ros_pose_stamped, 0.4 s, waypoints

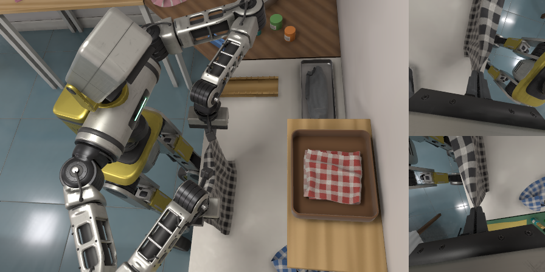R 329 -183 234, -7 5 -100, 97 25 -6, 2. L 269 58 234, -4 -8 -100, -97 -24 6, 2. Base. Camera 592 -376 1222, -30 38 -88, 92 34 -17
right_pose: {position: {x: 0.3292, y: -0.1829, z: 0.2341}, orientation: {x: -0.614, y: -0.788, z: 0.003, w: 0.045}}
right_gripper: {position: 0.0023}
left_pose: {position: {x: 0.2686, y: 0.0580, z: 0.2343}, orientation: {x: 0.789, y: -0.613, z: 0.008, w: 0.045}}
left_gripper: {position: 0.0024}
base: {forward: 0.0000, left: 0.0000, turn_left: 0.000}

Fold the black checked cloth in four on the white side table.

right_pose: {position: {x: 0.3009, y: -0.1905, z: 0.2710}, orientation: {x: -0.614, y: -0.787, z: 0.014, w: 0.054}}
right_gripper: {position: 0.0024}
left_pose: {position: {x: 0.2406, y: 0.0505, z: 0.2712}, orientation: {x: 0.789, y: -0.613, z: 0.003, w: 0.053}}
left_gripper: {position: 0.0027}
